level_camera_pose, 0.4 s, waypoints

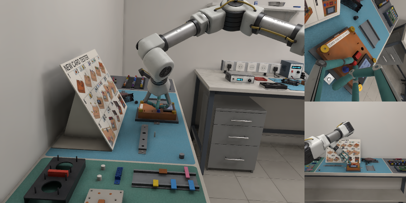R 47 334 1003, 6 70 71, 92 -32 24, 31, tips 0 -12 200, -36 -21 140, -10 7 200. Base. Camera 398, 2 31 95, 100 -6 0
R512584501506570571592468524031t500500500i500500500m500500500 B500500500

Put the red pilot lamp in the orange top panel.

R512584501506570571592468524016t500503499i500500501m504496498
